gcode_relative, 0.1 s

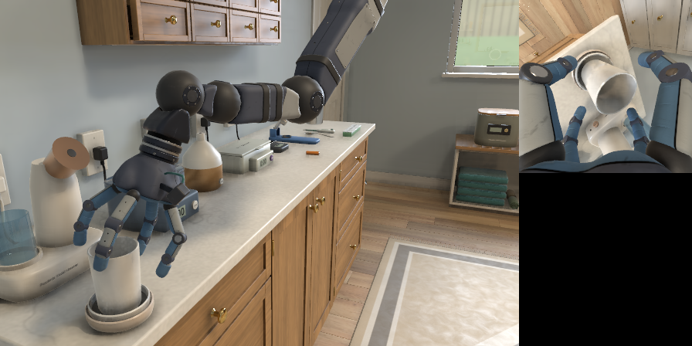R 233 563 99, 18 42 -89, 93 24 30, 116, tips 0 -63 147, 70 0 147, 0 69 147, -62 0 147. Base. Camera -186 971 389, 41 -86 -29, -90 -43 -1

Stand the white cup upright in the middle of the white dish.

G91 G1 X-2.3 Y-3.6 Z14.6 A0.2 B0.1 C0.0 S113.0
M100 (middle) 0.0 -0.9 0.0
